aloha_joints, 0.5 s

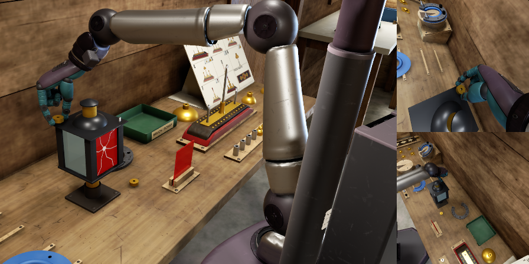R joints 4 23 34 80 10 50 -39, 545 265 231, 0 0 -100, 52 85 0, 2, tips 1 34 125, 29 58 126, 7 44 70, -9 39 64, -21 40 56. Torso joints 575. Camera -295 596 665, 65 -60 -46, -64 -76 8
[0.077, 0.399, 0.588, 1.394, 0.180, 0.871, -0.688, 0.02, 0.001, 0.034, 0.125, 0.029, 0.058, 0.126, 0.007, 0.044, 0.070, -0.009, 0.039, 0.064, -0.021, 0.040, 0.056, 0.575]

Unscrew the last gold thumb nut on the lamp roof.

[0.076, 0.399, 0.588, 1.393, 0.180, 0.871, -0.688, 0.18, 0.017, 0.024, 0.125, 0.015, 0.068, 0.126, 0.007, 0.044, 0.069, -0.009, 0.040, 0.064, -0.021, 0.040, 0.056, 0.575]
